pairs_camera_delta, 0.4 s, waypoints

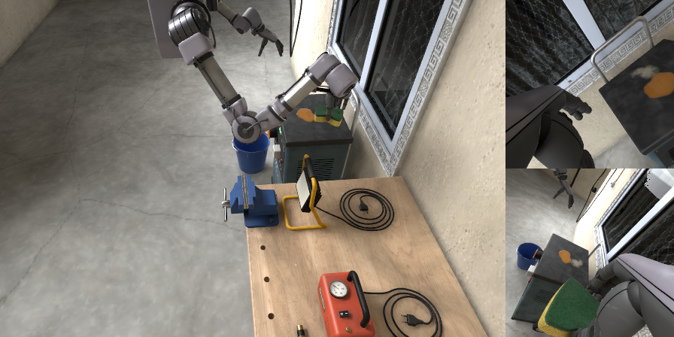R 272 -203 1209, 0 67 74, 25 -72 65, 40, tips 15 16 125, 23 71 126, 5 71 126, -13 67 122, -32 64 109. L 96 -628 1867, 1 71 71, -100 5 -4, 96, tips 15 12 123, 26 -105 124, 5 -106 125, -16 -106 122, -40 -102 103. Base. Camera 1933, 0 -71 -71

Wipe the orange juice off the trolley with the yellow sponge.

R: position x=+0 y=+0 z=-1 rotation rx=+0.0 ry=+0.1 rz=+0.0 grip=-15 thumb thumb_x=+0 thumb_y=+9 thumb_z=-1 index index_x=+0 index_y=-3 index_z=-1 middle middle_x=+0 middle_y=-1 middle_z=+0 ring ring_x=+1 ring_y=-4 ring_z=-1 little little_x=+0 little_y=+1 little_z=+0 | L: position x=+0 y=+1 z=+0 rotation rx=+0.0 ry=-0.1 rz=+0.1 | base forward=+31 left=+120 turn_left=+7.7
